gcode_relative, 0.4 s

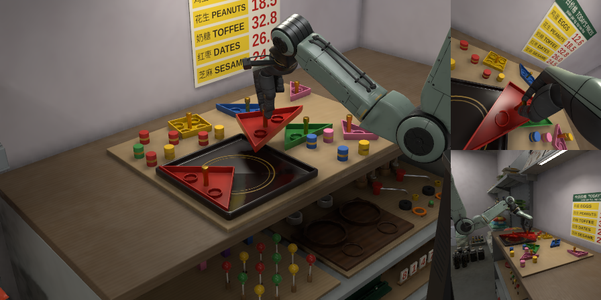R 461 375 127, 5 1 -100, 97 22 6, 3, tips 19 40 149, 22 70 150, 8 53 78, -13 51 69. Base. Camera -898 451 726, 89 2 -46, 0 -100 -4

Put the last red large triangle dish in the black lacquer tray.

G91 G1 X-97.1 Y10.7 Z-1.8 A0.0 B0.3 C-8.5 S0.0
